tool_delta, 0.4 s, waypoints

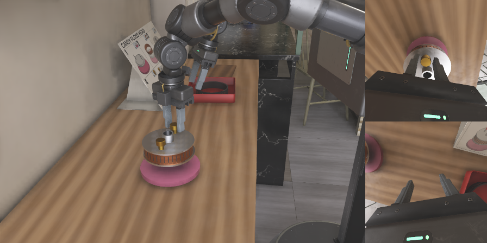R 25 413 1111, -33 94 -9, -27 0 96, 66. L -43 442 853, 0 100 0, 76 0 -65, 36. Base. Camera 562, -2 45 89, 100 5 0

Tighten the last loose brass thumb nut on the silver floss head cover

R500500499500500500500 L500500494500500500504 B500500500
